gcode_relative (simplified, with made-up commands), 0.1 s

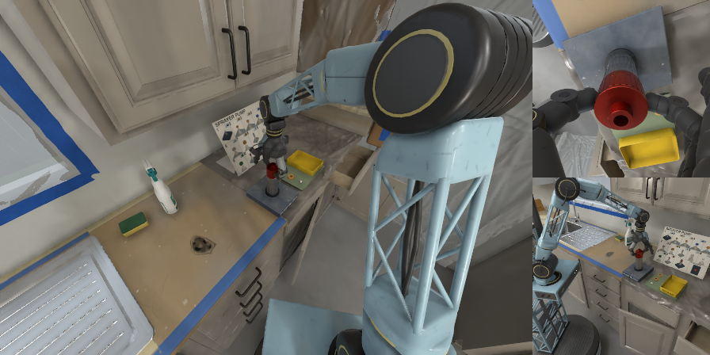R 627 291 1089, 0 0 -100, 77 63 0, 48, tips 0 -37 164, 30 97 176, 0 35 164, -30 96 176. Base. Head 10 44. Camera 21 217 1640, 71 12 -70, 17 -99 0

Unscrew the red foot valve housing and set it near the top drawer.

G91 G1 X-0.3 Y0.1 Z0.1 A0.5 B-0.3 C9.9 S33.9
